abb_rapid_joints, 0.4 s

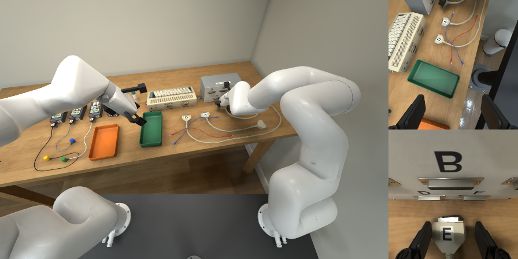R joints 18 31 -4 118 7 -1 -3, 678 -190 30, 52 10 -85, 19 -98 0, 72. L joints 29 -38 -20 146 10 54 -57, 403 229 238, 19 -40 -90, -89 -46 2, 89. Camera -28 0 718, 59 0 -80, 0 -100 0
T_ROB_R: MoveAbsJ [18.1,30.9,-4.4,117.9,7.1,-0.6,-3.0], vmax, fine, tool0;
T_ROB_R: g_MoveTo 72.0;
T_ROB_L: MoveAbsJ [28.6,-37.9,-20.4,146.5,10.4,54.4,-56.6], vmax, fine, tool0;
T_ROB_L: g_MoveTo 89.0;

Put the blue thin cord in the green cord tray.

T_ROB_R: MoveAbsJ [18.8,26.8,-5.1,120.9,6.9,0.5,-2.9], vmax, fine, tool0;
T_ROB_R: g_MoveTo 89.0;
T_ROB_L: MoveAbsJ [29.6,-35.2,-19.2,146.9,11.7,50.6,-54.8], vmax, fine, tool0;
T_ROB_L: g_MoveTo 49.0;
